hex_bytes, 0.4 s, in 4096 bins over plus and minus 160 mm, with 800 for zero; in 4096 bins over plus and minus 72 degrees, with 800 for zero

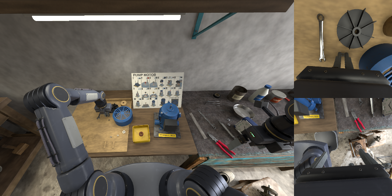R 373 404 133, 0 100 0, 100 0 3, 104. L -320 691 466, 0 100 0, 100 0 3, 11. Base. Camera 1575, 0 73 69, 100 0 0

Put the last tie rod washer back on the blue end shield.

8067FB7FF8008008000E080A8075F4800800800F32800800800
